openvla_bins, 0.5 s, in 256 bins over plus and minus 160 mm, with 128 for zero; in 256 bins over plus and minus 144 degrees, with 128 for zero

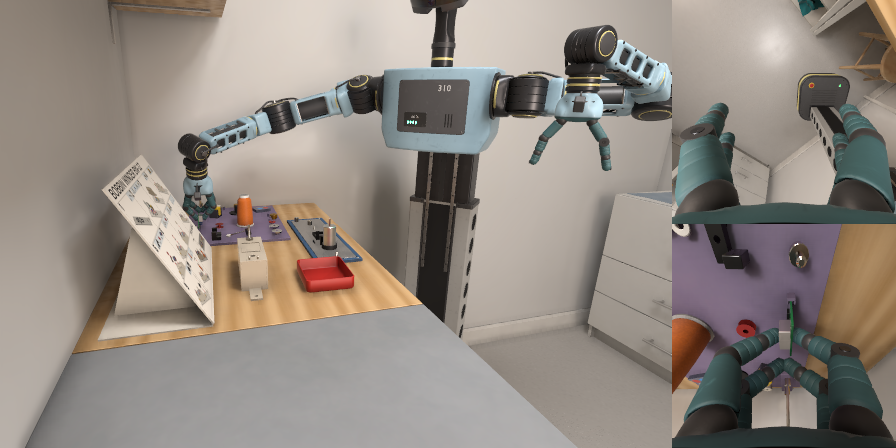R -418 -34 1281, -11 80 59, -96 6 -27, 6, tips 19 -9 130, 19 13 130, -19 5 128, -19 -5 128. L 486 -133 863, -2 96 29, -86 -16 48, 112, tips 19 66 131, 19 -66 131, -19 -66 131, -19 66 131. Base. Camera 406, 2 -96 -29

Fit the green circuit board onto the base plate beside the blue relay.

149 92 112 128 128 128 0 128 128 128 128 128 128 128 128 128 128 128 128 128 128 128 128 128 128 255 128 128 128 128 128 128 128 128 128 128 128 128 128 128 128
